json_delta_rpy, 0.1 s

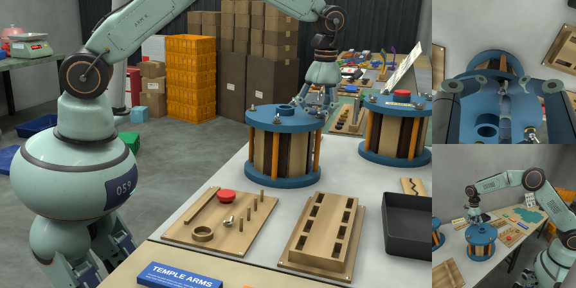R 517 280 188, -1 -1 -100, -19 -98 1, 15, tips 0 -15 132, 11 6 132, -14 11 132. Base. Camera 698 -905 516, -36 87 -33, 92 38 0

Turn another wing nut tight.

{"arm": {"position": {"x": -0.3, "y": 0.0, "z": -0.1}, "rotation": {"roll": -0.2, "pitch": 0.0, "yaw": -12.4}, "index": {"index_x": 2.5, "index_y": -0.1, "index_z": 0.6}, "middle": {"middle_x": 1.6, "middle_y": 0.3, "middle_z": -0.5}}}
